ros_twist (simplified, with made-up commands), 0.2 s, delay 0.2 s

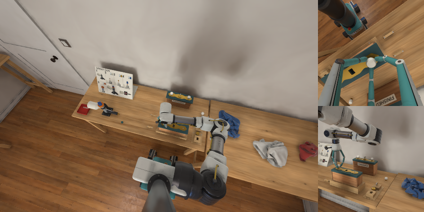R 400 68 179, 0 0 -100, 89 46 0, 27, tips 0 -19 199, 17 10 199, -18 12 200. Base. Camera 37 13 1245, 43 12 -90, 27 -96 0

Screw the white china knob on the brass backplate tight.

twist: {linear: {x: 0.000, y: 0.000, z: 0.000}, angular: {x: -0.04, y: 0.00, z: -2.21}}
gripper: {position: 0.012}
thumb: {thumb_x: 0.000, thumb_y: 0.004, thumb_z: -0.005}
index: {index_x: -0.006, index_y: -0.001, index_z: -0.005}
middle: {middle_x: 0.010, middle_y: -0.006, middle_z: -0.005}
cmd_vel: {linear: {x: 0.000, y: 0.000}, angular: {z: 0.00}}
